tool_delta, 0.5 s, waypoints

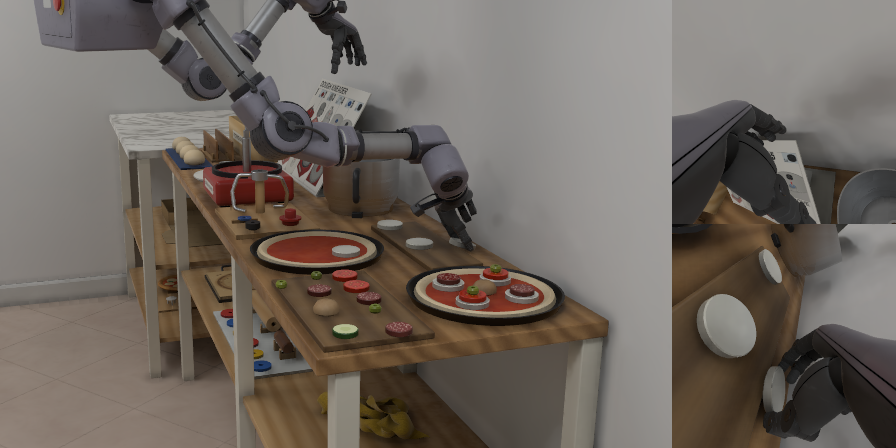R 265 491 1696, 46 88 13, -16 -6 98, 45, tips 14 16 124, 23 79 125, 5 73 124, -11 40 62, -27 38 56. L 29 168 2128, 12 99 6, -55 11 -83, 96, tips 15 12 123, 26 -105 124, 5 -106 125, -16 -106 122, -40 -102 103. Base. Camera 512, 0 26 97, 100 0 0

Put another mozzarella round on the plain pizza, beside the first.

R495500481500500500484t501506499i500494499m500499500r500501497l500501497 L500500500 B500500500
